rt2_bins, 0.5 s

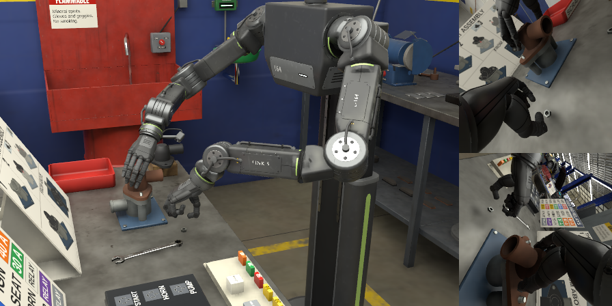R 563 -74 102, 36 -6 -93, 50 85 14, 67, tips 12 -1 105, 17 79 107, 3 79 105, -10 79 102, -23 80 90. L 505 73 36, 0 0 -100, -82 58 0, 13, tips 14 -21 91, 14 -58 92, 5 -36 62, -8 -34 55, -18 -33 50. Base. Camera 991 1117 624, -48 -81 -34, -86 51 1

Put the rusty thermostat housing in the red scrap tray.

0 128 128 128 128 128 128 66 128 131 128 129 127 129 128 122 128 128 121 128 128 120 130 128 128 128 128 128 128 211 128 128 128 128 128 128 128 128 128 128 128 128 128 128 128 128 128 128
